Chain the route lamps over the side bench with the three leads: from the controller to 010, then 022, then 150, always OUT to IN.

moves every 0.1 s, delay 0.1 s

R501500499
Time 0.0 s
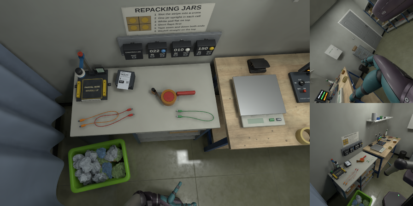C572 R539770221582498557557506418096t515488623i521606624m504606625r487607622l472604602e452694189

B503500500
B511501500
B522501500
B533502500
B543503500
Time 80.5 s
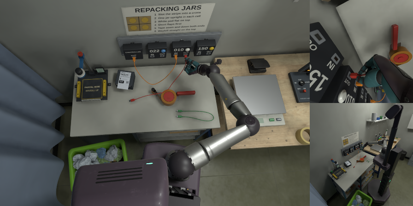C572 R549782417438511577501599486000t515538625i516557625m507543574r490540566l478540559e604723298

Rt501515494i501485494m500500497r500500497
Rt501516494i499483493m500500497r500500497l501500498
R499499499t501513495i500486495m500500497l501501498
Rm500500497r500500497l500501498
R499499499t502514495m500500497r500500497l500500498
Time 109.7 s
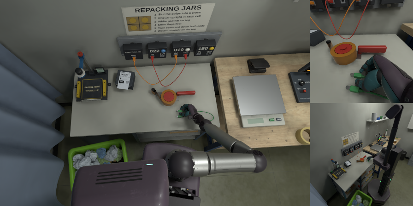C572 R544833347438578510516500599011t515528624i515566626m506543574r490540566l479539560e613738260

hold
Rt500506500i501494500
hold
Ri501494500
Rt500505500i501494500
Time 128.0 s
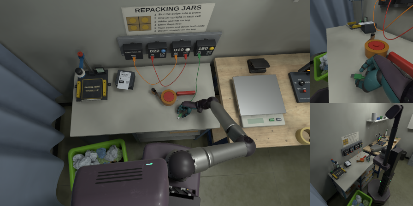C572 R543832341459578453425500566014t515527624i515568625m506543574r490540566l479539559e608748277

hold
hold
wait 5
Rt500505500i500495500
hold
Ri500495500
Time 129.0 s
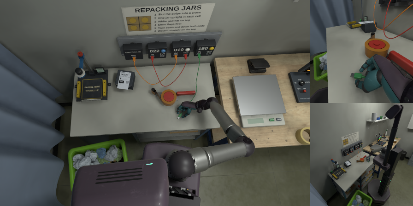C572 R543833341459578453424500566013t516527624i515567626m506543574r490540566l479539559e607749277

Rt499504500i500494500
Rt499504500i500495500
Ri500494500
Rt500504499i501494498
Rt501515495i503484494m500500498r500500498l500500498
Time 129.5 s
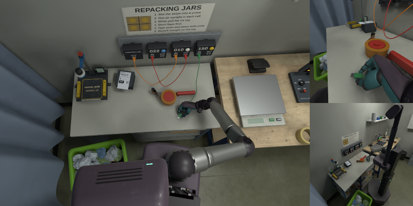C572 R543833341459578453425500566005t516532625i515560626m506543574r490540566l479539559e607749277

R500500499t502525490i505476489m500500497r500500497
Rt501521492i503481492l501500497
Rt500512496i502489496m500500497r500500497
Rm500500497r500500497l501501498
Rm500500497l501500498
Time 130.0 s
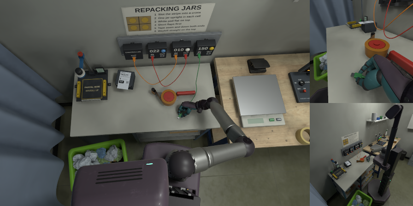C572 R543833341459578453425500566003t516533624i516559625m507544571r490540563l479539557e607749277

Rm500500497r500500497l500500498
hold
Rm500500497r500501497l500500498
hold
Rm500500497r500501498l500501498
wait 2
Rm500501498r499501499l500501499
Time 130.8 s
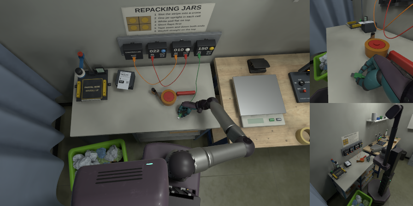C572 R543833341459578453425500566004t516533624i516559625m507544563r490542557l478541552e607749277

hold
hold
Rt500506498i501494498
Rt500499500i500499500m500499501r501499500l500499500
Rt500498500i500502500
Rt500497500i500503500
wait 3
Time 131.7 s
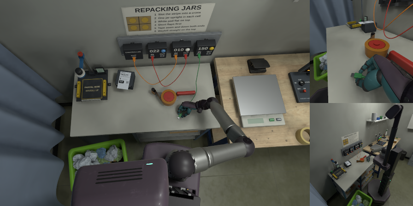C572 R543833341459578453425500566008t516530624i516562625m507544564r491541556l478541551e607749277

R499501499
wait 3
Rt499504500i500495500m499500511r499499510l501498508
R499501499
Ri500495500l501499507
Rt499501500i500498499
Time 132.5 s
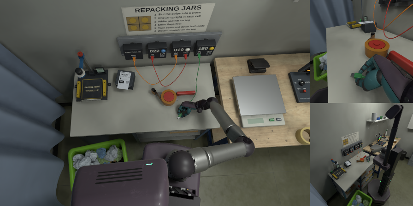C572 R543833341459578453425500566005t516531624i516560626m506543573r490540565l479538558e607750277

Rt500511497i502488496m500500499r500501499l500501499
Rt501521493i503479491m500500497r500500497l501500497
Rt502528488i505473487
Ri505475488m500500497r500500497l501500497
Rt502528489i505474488m500500497r500500497
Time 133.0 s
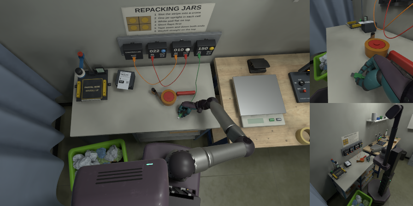C572 R543833341459578453425500566003t516532624i516557625m506544572r490540563l479539557e607750277

Rm500500497l500500498
Rm500500497r500500497l500500498
hold
Rm500500497r500501497l500501498
hold
Rt501527489m500500497r500501498l500501498
R501498499500501500500
R503494498500503500500m500500497r500501498l500501499
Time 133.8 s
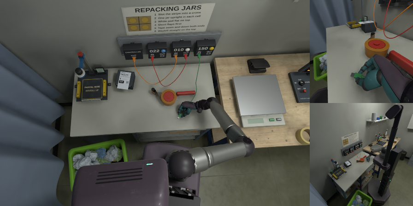C572 R543833341459578453425500566003t516533624i516557625m506544566r490541558l478540552e607750277

R508486498500506500500
R513477497500509501500t501520493i503480492m500501498r500501499l500501499
R519468497500513501500t501512496i502488495r500501499l500501499
R525461497500517501500
R532455497500521500500r499502499
